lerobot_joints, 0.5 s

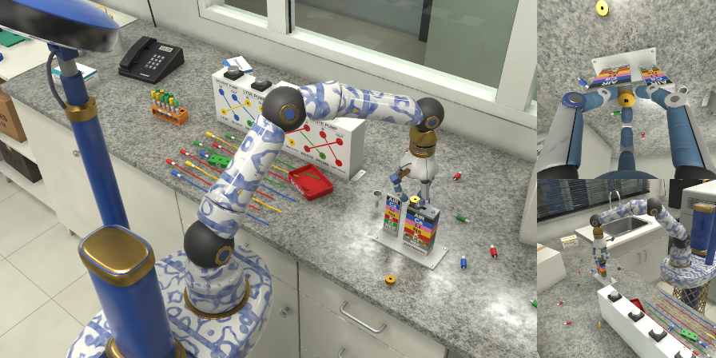R joints 9 36 -35 77 20 73 -93, 513 -274 1056, 0 -1 -100, 66 75 0, 30, tips 0 -23 146, 21 12 147, -19 12 146. Torso joints 554. Base. Camera -529 -692 2036, 58 50 -64, 62 -78 -5
{"j1.pos": 9.3, "j2.pos": 36.1, "j3.pos": -34.7, "j4.pos": 77.0, "j5.pos": 20.2, "j6.pos": 72.8, "j7.pos": -93.0, "grip.pos": 21, "thumb_x.pos": 0.0, "thumb_y.pos": -23.0, "thumb_z.pos": 145.9, "index_x.pos": 20.8, "index_y.pos": 11.7, "index_z.pos": 146.6, "middle_x.pos": -19.2, "middle_y.pos": 12.0, "middle_z.pos": 146.3, "t1.pos": 554.3, "forward.pos": 0.0, "left.pos": 0.0, "turn_left.pos": 0.0}

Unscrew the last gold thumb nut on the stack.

{"j1.pos": 1.6, "j2.pos": 40.5, "j3.pos": -49.5, "j4.pos": 77.1, "j5.pos": 30.8, "j6.pos": 75.8, "j7.pos": -31.3, "grip.pos": 22, "thumb_x.pos": 0.0, "thumb_y.pos": -23.0, "thumb_z.pos": 146.9, "index_x.pos": 20.8, "index_y.pos": 11.6, "index_z.pos": 146.2, "middle_x.pos": -19.6, "middle_y.pos": 12.1, "middle_z.pos": 146.4, "t1.pos": 554.0, "forward.pos": 0.2, "left.pos": 0.0, "turn_left.pos": 0.0}
